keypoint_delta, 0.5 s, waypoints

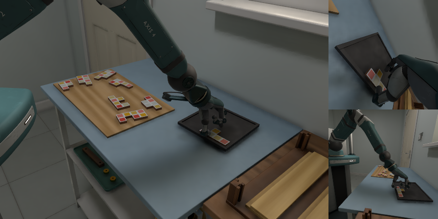R 169 487 680, 22 95 -23, 71 0 70, 32, tips 16 15 108, 16 79 109, 6 43 68. Base. Camera 518, 1 52 86, 100 -2 0

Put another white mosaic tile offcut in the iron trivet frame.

R479479519483506510492506513t499498502i499501502m500500506 B500500500
